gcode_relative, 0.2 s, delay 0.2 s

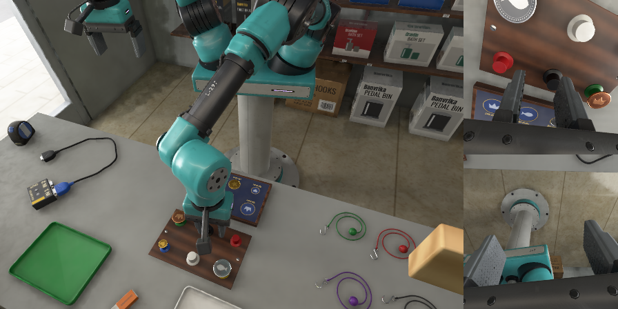R 495 -270 316, 0 0 -100, 0 -100 0, 94. L 790 4 58, 6 0 -100, -1 -100 0, 37. Camera 1085 135 641, -65 -16 -74, -19 98 -5

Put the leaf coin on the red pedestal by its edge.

T2 G91 G1 X-35.6 Y-16.6 Z-2.1 A0.1 B1.0 C0.0 S37.1
